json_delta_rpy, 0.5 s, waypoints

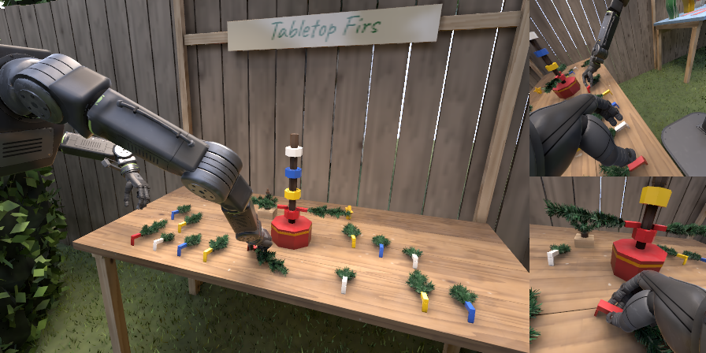R 503 -407 30, 27 44 -86, 85 -52 0, 7, tips 12 29 105, 20 48 106, 5 49 105, -8 34 49, -18 33 44. L 426 19 150, -39 0 -92, 0 100 0, 45, tips 13 -10 105, 20 -68 106, 5 -68 105, -8 -34 55, -17 -33 50. Base. Camera -304 -743 541, 90 33 -29, 35 -94 0

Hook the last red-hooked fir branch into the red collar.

{"right": {"position": {"x": 5.0, "y": -8.7, "z": 40.4}, "rotation": {"roll": -1.0, "pitch": 1.1, "yaw": -5.6}, "grip": 0.00, "thumb": {"thumb_x": 2.5, "thumb_y": 16.2, "thumb_z": -5.9}, "index": {"index_x": -1.9, "index_y": -8.8, "index_z": -3.1}, "middle": {"middle_x": -0.4, "middle_y": -7.1, "middle_z": -3.5}, "ring": {"ring_x": 0.0, "ring_y": 1.0, "ring_z": -1.6}, "little": {"little_x": -0.1, "little_y": 1.1, "little_z": -0.7}}, "left": {"position": {"x": 23.6, "y": 11.1, "z": -48.3}, "rotation": {"roll": 0.1, "pitch": 0.1, "yaw": -0.5}, "thumb": {"thumb_x": 0.0, "thumb_y": -0.1, "thumb_z": 0.0}, "index": {"index_x": 0.7, "index_y": -0.5, "index_z": -0.2}, "little": {"little_x": 0.2, "little_y": 0.0, "little_z": 0.1}}, "base": {"forward": -0.1, "left": 0.1, "turn_left": 0.0}}
